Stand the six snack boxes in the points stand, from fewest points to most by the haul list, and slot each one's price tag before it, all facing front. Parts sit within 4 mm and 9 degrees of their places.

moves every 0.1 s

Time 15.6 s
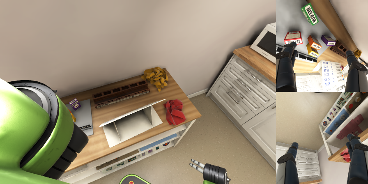C552 R593713275501593536414482548126t500425646i512574647m488574647e539652186 L356687382538590523551459575126t500575645i512426647m488426647e395621310 E529552

hold
hold
hold
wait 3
R500497499e500497500 L501496499e499495501
R501491499e500491500 L501489499e499489501
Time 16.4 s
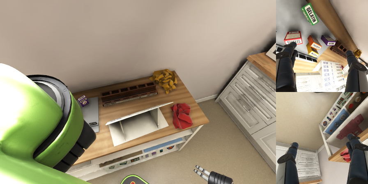C552 R595713270503593536417482552126t500425646i512574647m488574647e537652184 L364687389539590521555459572126t500575645i512426647m488426647e400621315 E532552

R501485499e500485500 L501483499e499483501
R501484499e500484500 L501483498e499482500
L501489498e499488500
hold
R500499499
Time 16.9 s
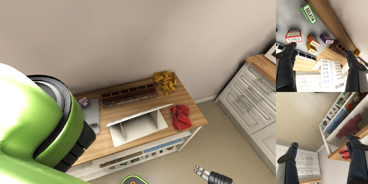C552 R595713270503593536417482552126t500425646i512574647m488574647e537652184 L364687389539590521555459572126t500575645i512426647m488426647e399621315 E532552

hold
hold
hold
L504501497501501502500t500492500i500508500m500508500
L508505496503503504500t500488500i500512500m500512500
L514510494505507510500t500489500i500511500m500511500
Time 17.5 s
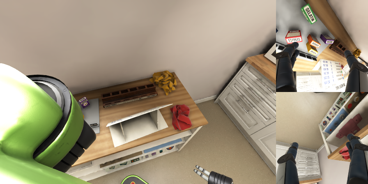C552 R595713270503593536417483552126t500425646i512574647m488574647e537652184 L365687389538590522557459571118t500568646i512433647m488433647e401624314 E532552

L519515493508511515500t500489500i500511500m500511500
L523519491510516522500t500489500i500511500m500511500
L525522491511519527500t500489500i500511500m500511500
L526525491511521531500t500489500i500511500m500511500
L525526491509522532500t500496500i500503500m500503500
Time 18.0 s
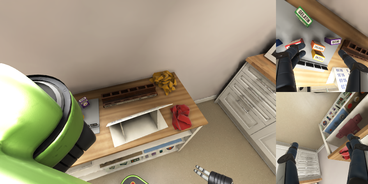C552 R595713270503593536417483552126t500425646i512574647m488574647e537652184 L373696386512595529583474550085t500552646i512450647m488450647e418640306 E532552

L521527492507520529500t500484499i500512500m500512500
L516525493505517524500t500498500i500502500m500502500
L510521495503511517500t500484498i500513499m500513499
L506515497501507511500t500505500i500498500m500498500
L503508499t500505500
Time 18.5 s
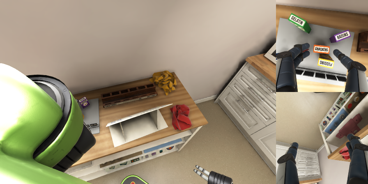C552 R595713270503593536417483552126t500425646i512574647m488574647e537652184 L378707384488592536596502528062t500539645i512460647m488460647e430649299 E532552

L501503499i500494500m500494500
hold
hold
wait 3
L501499499
L502499499
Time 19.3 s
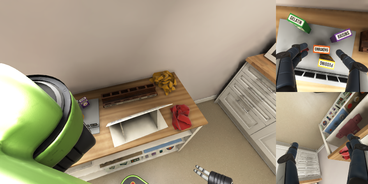C552 R595713270503593536417482552126t500425646i512574647m488574647e537652184 L379708384487592536596503527076t500547646i512454647m488454647e431649299 E532552

hold
hold
hold
hold
L500502499
L499506499499500500500
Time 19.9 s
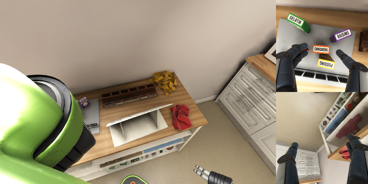C552 R595713270503593536417482552126t500425646i512574647m488574647e537652184 L379708384487592536596503527076t500547646i512454647m488454647e431649299 E532552

L498514499498500499500
L498520499496499499500
L499525499
L500525499t500496500i500504500m500504500
L501520499t500497500i500502500m500502500
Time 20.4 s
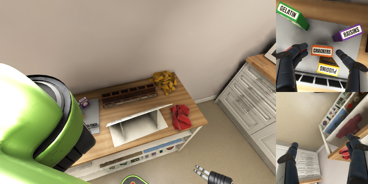C552 R595713270503593536417482552126t500425646i512574647m488574647e537652184 L378718384488594532596503528073t500545646i512456647m488456647e429647301 E532552

L501513499t500492500i500506500m500506500
L501507498t500498500i500501500m500501500
Lt500493499i500506499m500506499
Lt500501500i500501500m500501500
Lt500496500i500504500m500504500
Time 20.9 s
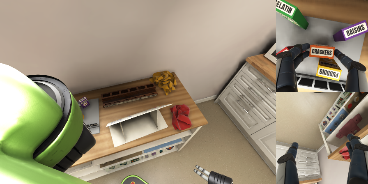C552 R595713270503593536417482552126t500425646i512574647m488574647e537652184 L378721384487594533596503528063t500540645i512460646m488460646e428647302 E532552

Lt500495500i500505500m500505500
Lt500495500i500505500m500505500
Lt500495500i500505500m500505500
Lt500499500i500501500m500501500
Lt500493499i500504500m500504500
Lt500487498i500509499m500509499
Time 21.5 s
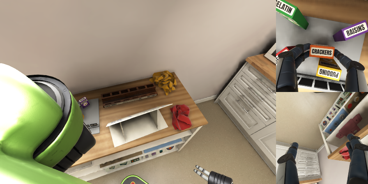C552 R595713270503593536417482552126t500425646i512574647m488574647e537652184 L378721384487594533596503528054t500535645i512464647m488464647e428647302 E532552

Lt500484496i500512498m500512498
hold
Lt500484497i500514498m500514498
Lt500485497
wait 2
L501494499
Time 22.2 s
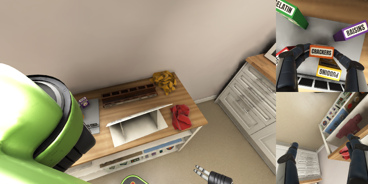C552 R595713270503593536417482552126t500425646i512574647m488574647e537652184 L378721384487594533596503528052t500534645i512465647m488465647e428647302 E532552

L502489500
L509484502
L519482504
L533481508
L544482511
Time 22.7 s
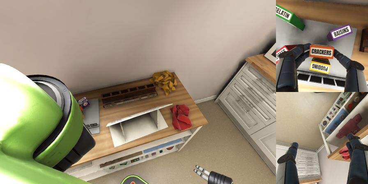C552 R595713270503593536417483552126t500425646i512574647m488574647e537652184 L386714386487594532596503528052t500534645i512465647m488465647e433649300 E532552

L553484513
L558486515
L560486516
L560486517
L560486519
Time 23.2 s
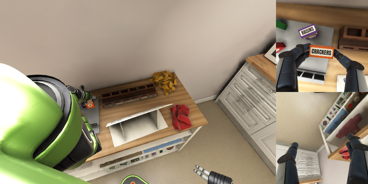C552 R595713270503593536417483552126t500425646i512574647m488574647e537652184 L411708393487594532596504528052t500534645i512465647m488465647e444653296 E532552

L559486521500501500500
L558486524
L557486526
L556486528
L555486530501500500500
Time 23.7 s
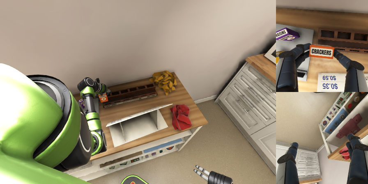C552 R595713270503593536417483552126t500425646i512574647m488574647e537652184 L436703405487594532596504527052t500534645i512465647m488465647e450653298 E532552

L553486532
L552487534
L551487535
L551487535
L549488534
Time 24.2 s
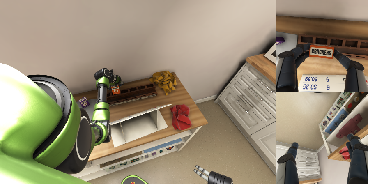C552 R595713270503593536417483552126t500425646i512574647m488574647e537652184 L459698420486594532596505527052t500534645i512465647m488465647e455649310 E532552

L545490532
L537496526
L529502520
L518507511
L508509505
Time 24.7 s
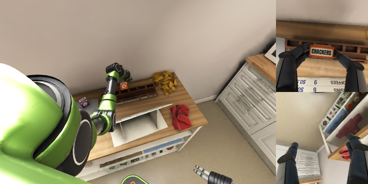C552 R595713270503593536417482552126t500425646i512574647m488574647e536652184 L472698430486594532596505527052t500534645i512465647m488465647e460644320 E532552

hold
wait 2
L500499498
hold
L500500499
L499504499
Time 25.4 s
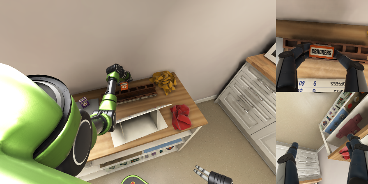C552 R595713270503593536417482552126t500425646i512574647m488574647e536652184 L472699430487594532596504527052t500534645i512465647m488465647e460644321 E532552

L498509499501500501500
L498513499502500501500
L498515499
L499515499
L499515499501499500500
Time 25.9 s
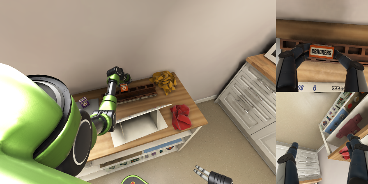C552 R595713270503593536417482552126t500425646i512574647m488574647e536652184 L472705430486593534596505527052t500534645i512465647m488465647e460644320 E532552

L500513499
L500511499
L500510499
L500510499
L500510499
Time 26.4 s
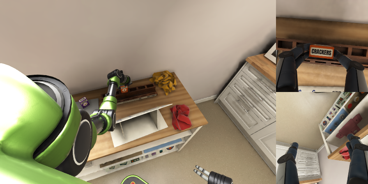C552 R595713270503593536417482552126t500425646i512574647m488574647e536652184 L472711430486593534596504528052t500534645i512465647m488465647e460643321 E532552

L500510499
L500508499
L500505498
L500502498
hold
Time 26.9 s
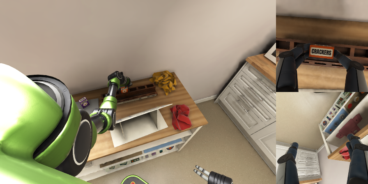C552 R595713270503593536417482552126t500425646i512574647m488574647e536652184 L472714430486593534596504528052t500534645i512465647m488465647e460643322 E532552

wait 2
Lt500493499i500507499m500507499
Lt500499500i500501500m500501500
L500499499t500501500i500498500m500498500
Lt500502500i500497500m500497500
Lt500503500i500496500m500496500
Lt500507500i500494500m500494500
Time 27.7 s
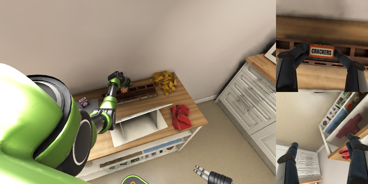C552 R595713270503593536417482552126t500425646i512574647m488574647e536652184 L472715430486593534596504528058t500537645i512462647m488462647e460643322 E532552

Li500497500m500496500
Lt500504500m500498500
hold
hold
L500496499
L500492499
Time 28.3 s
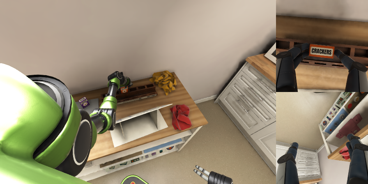C552 R595713270503593536417482552126t500425646i512574647m488574647e536652184 L472714430486593534596504528067t500542645i512459647m488458647e460643322 E532552

L500485498
L498478498
L492476496500501501500
L481479494500503501500
L467487490499509503500t500505500i500495500m500496500
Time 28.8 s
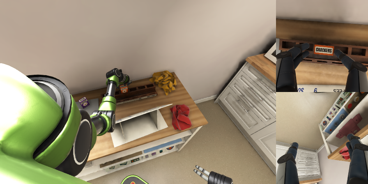C552 R595713270503593536417482552126t500425646i512574647m488574647e536652184 L469707430486593535596505527067t500542645i512459647m488458647e459644320 E532552

L453493487498518505500
L444497485496529509500i500496500
L440499485496537511500
L440500485495541513500
L443500485495543514500
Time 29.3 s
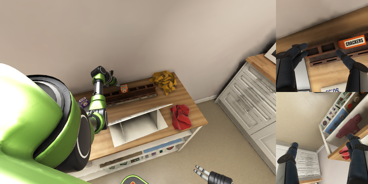C552 R595713270503593536417482552126t500425646i512574647m488574647e537652184 L446705424489592536597518485075t500547645i512454647m488455647e450642322 E532552

L447500485495544514500
L450500485496545514500
L452500485496545515500
L453500486497545515500
L454499487497544516500
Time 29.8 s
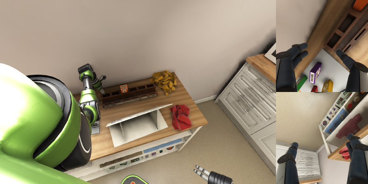C552 R595713270503593536417482552126t500425646i512574647m488574647e537652184 L424706419494592538560534428076t500547645i512454647m488455647e442636328 E532552

L455500487498544516500
L456500487498544516500
L456500487499544516500
L455499488500544517500
L455499488501544517500
